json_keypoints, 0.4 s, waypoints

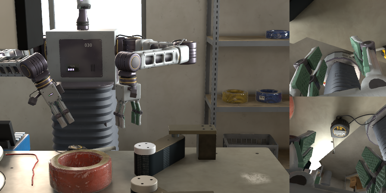R 665 25 149, -15 41 -90, -93 -35 -1, 90. L 629 261 130, 0 -1 -100, 59 -80 1, 60. Camera 2207 357 576, -98 -2 -22, -2 100 -1
{"right": {"points": [682.1, -24.6, 257.0, 716.0, 44.4, 149.6, 613.1, 5.3, 148.5]}, "left": {"points": [629.0, 262.5, 249.6, 652.6, 229.0, 130.0, 605.3, 293.1, 129.3]}}

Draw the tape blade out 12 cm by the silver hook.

{"done": true}
